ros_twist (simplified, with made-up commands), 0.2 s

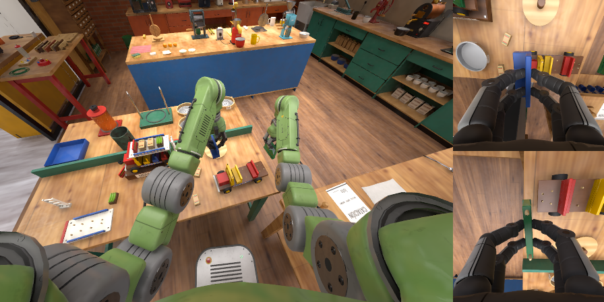R 610 -306 201, 0 0 -100, -25 97 0, 5, tips 19 -11 145, 18 10 146, -18 12 145, -18 -10 145. L 541 1 324, 0 0 -100, 24 -97 0, 2, tips 19 8 145, 18 -10 146, -18 -9 146, -18 9 145. Base. Camera 108 -10 843, 60 -6 -80, -9 -100 0

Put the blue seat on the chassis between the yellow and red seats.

right_twist: {linear: {x: -0.046, y: 0.055, z: -0.035}, angular: {x: 0.01, y: 0.00, z: -0.02}}
right_gripper: {position: 0.000}
right_thumb: {thumb_x: 0.000, thumb_y: 0.000, thumb_z: 0.000}
right_index: {index_x: 0.000, index_y: 0.000, index_z: 0.000}
right_middle: {middle_x: 0.000, middle_y: 0.000, middle_z: 0.000}
right_ring: {ring_x: 0.000, ring_y: 0.000, ring_z: 0.000}
left_twist: {linear: {x: 0.010, y: -0.044, z: -0.070}, angular: {x: 0.00, y: 0.00, z: 0.00}}
left_gripper: {position: 0.000}
left_thumb: {thumb_x: 0.000, thumb_y: 0.000, thumb_z: 0.000}
left_index: {index_x: 0.000, index_y: 0.000, index_z: 0.000}
left_middle: {middle_x: 0.000, middle_y: 0.000, middle_z: 0.000}
left_ring: {ring_x: 0.000, ring_y: 0.000, ring_z: 0.000}
cmd_vel: {linear: {x: 0.000, y: 0.000}, angular: {z: 0.00}}
